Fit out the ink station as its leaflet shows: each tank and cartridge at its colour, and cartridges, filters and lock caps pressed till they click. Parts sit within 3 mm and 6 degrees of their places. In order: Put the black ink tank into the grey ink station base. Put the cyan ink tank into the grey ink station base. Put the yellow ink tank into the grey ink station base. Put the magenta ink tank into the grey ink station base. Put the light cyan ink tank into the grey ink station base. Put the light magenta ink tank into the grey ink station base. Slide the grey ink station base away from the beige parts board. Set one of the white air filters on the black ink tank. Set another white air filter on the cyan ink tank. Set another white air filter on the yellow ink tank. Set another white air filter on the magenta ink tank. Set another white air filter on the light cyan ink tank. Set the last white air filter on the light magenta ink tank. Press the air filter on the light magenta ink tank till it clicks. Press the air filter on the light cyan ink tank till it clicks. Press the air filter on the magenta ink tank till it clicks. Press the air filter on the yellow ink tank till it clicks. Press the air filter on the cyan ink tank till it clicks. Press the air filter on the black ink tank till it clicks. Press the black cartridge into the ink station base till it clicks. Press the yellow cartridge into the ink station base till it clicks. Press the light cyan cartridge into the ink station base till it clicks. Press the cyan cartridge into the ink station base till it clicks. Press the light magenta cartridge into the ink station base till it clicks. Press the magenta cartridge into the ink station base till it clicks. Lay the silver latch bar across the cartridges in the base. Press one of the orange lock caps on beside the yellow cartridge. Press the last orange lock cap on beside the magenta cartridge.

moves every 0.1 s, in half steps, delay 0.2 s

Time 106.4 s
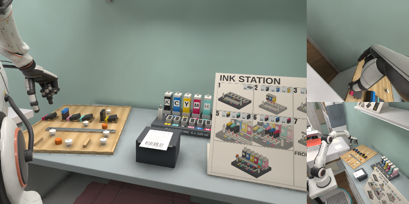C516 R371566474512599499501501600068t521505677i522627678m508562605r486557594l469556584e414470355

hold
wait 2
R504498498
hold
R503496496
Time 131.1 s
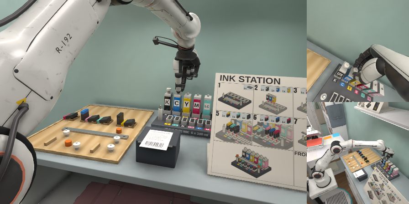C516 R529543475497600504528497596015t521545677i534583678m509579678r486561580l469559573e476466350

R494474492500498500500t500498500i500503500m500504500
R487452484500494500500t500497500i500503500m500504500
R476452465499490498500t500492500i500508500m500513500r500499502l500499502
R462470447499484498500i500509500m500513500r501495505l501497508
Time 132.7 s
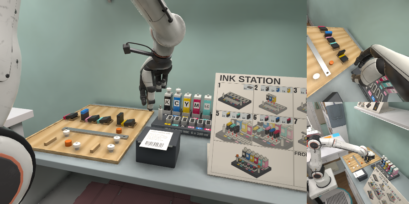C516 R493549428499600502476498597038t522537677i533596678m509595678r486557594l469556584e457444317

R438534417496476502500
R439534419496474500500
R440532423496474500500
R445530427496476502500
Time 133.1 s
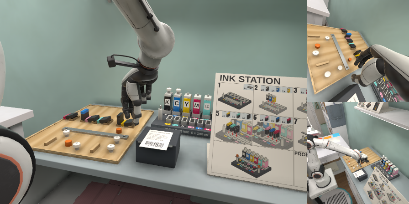C516 R478558409501600502457499590038t522537677i533596678m509595678r486557594l470556584e450441304

R454526436496480502500
R462522447498484501500
R476520465498488501500
R486518480
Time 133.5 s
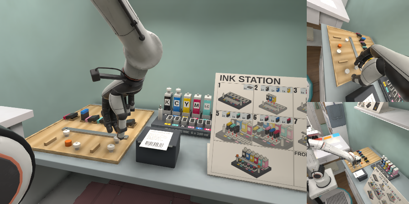C516 R468563395502600502444499583038t522537677i533596678m509595678r486557594l470556584e445441297

R496512493
R499504498
hold
hold
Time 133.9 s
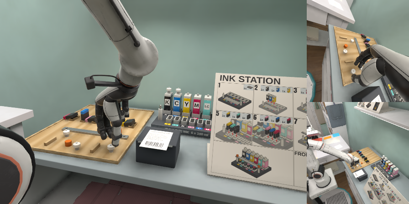C516 R466566393501600501442500581038t522537677i533596678m509595678r486557594l470556584e445441297

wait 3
R502500499
hold
R502500499
hold
hold
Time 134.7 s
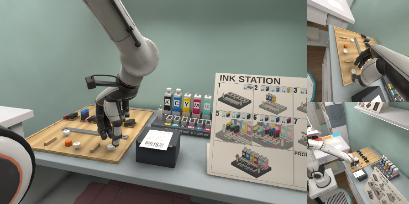C516 R466566393501600501442500581038t522537677i533596678m509595678r486557594l470556584e446441298

R500514500t500503500i500498500m500498500
R500528500t500505500i500496500m500495500
R500530500500498500500t500505500i500496500
R500522500t500505500i500496500m500495500
R499512498t500504500i500496500m500495500
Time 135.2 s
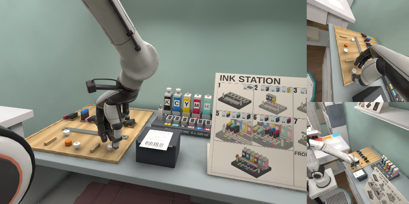C516 R466570393501600501442500581031t522540677i533593678m509592678r486557594l470556584e448441301

R501504497t499504500i500496500m500495500
Rt499504500i500496500m500495500
Rt500504500i500496500m500495500
R500498500t500504500i500496500m500495500
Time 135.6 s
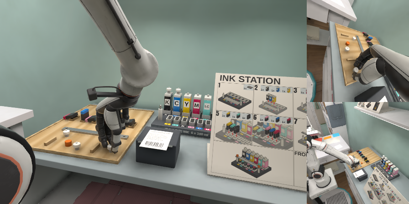C516 R466573393501600501441500581021t521545677i533588678m509586678r486557594l470556584e448441302

R500496500t501500500i500495500m500495500
R505478504500502500500t500502499i500499499m500499499
R511458512500504500500t501507498i500499499m500499498r500500498l500500499
R530450532500510500500t501512497i499498499m500498498r500500496l501500496
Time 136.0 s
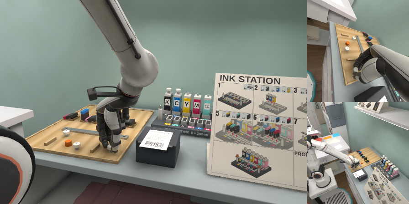C516 R466572393501600501441500581016t521546677i534584678m509581679r486557594l470556584e448441301

R548454550500518500500m500496498r500500496
R560458566500522500500i499495499r500500496l501501496
R566460572500524500500t500508498i499494498r500500496l501501496
R568462576500526500500r500500496
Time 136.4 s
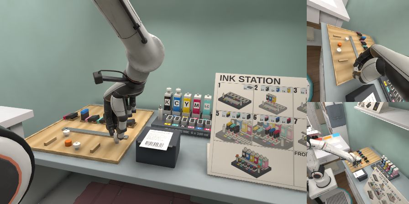C516 R474562401501600501450500586013t522550676i534586678m509582677r486557590l470556581e449441303

R568462573502524499500r500501496l500501497
R568464571502524499500r499501496l500501497
R569466575504526498500
R568470573503526496500r499501496l500501497
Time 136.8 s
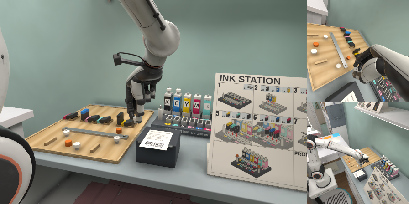C516 R489553417500600500466500594013t521549676i534585678m509582677r487557585l470557576e455443313

R571468574501526497500
R569468575501524497500
R569468575503524496500r500502499l500501499
R567468574504526498500
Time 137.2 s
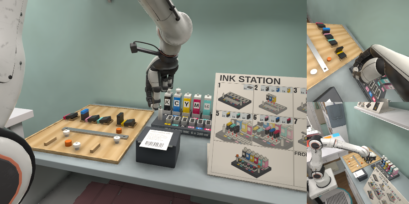C516 R504547434500600499485501599013t521549676i534585678m509582677r486558581l469559573e462447323

R569466575504526498500
R569468575503524496500m500497499r499502499
R568468573503524496500
R566472572503526496500
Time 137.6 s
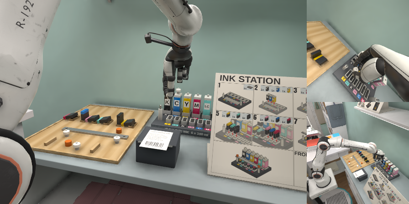C516 R517541448499600499501501600013t521549676i534585678m509582677r486560580l469559572e468451332

R564478568503524496500
R553494560503520496500
R542510548503516496500
R526518529503510496500
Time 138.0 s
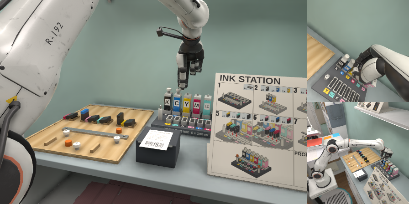C516 R532535464500600498519502598013t521549676i534585678m509582677r485561580l469560572e476462344

R512516514
R503508505504502498500
hold
hold
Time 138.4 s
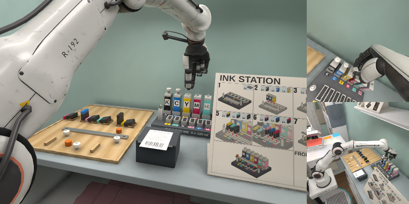C516 R539538471500600499527501596013t521549676i534585678m509582677r485561580l469560572e479469351

hold
hold
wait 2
R498498496
hold
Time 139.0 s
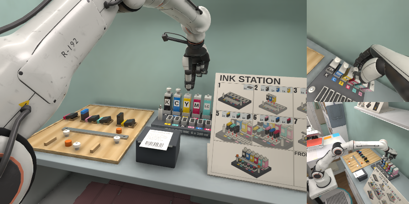C516 R539539471501600500528500596013t521549676i534585678m509582677r485561580l469560572e479469351

hold
R499496498
hold
R499498498
R498502496
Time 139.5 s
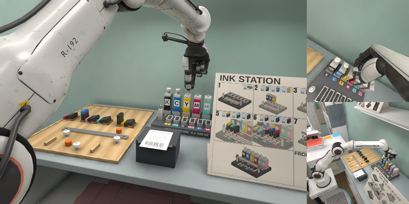C516 R539539471501600500528500596013t521549676i534585678m509582677r485561580l469560572e479468351

R500506496501500502500
R500508496
R500510496
R499508498
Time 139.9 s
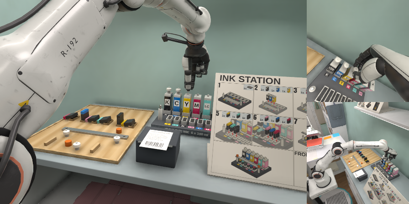C516 R539539471500600500528500596013t521549676i534585678m509582677r485561580l469560572e479468351

R499506498
hold
hold
hold
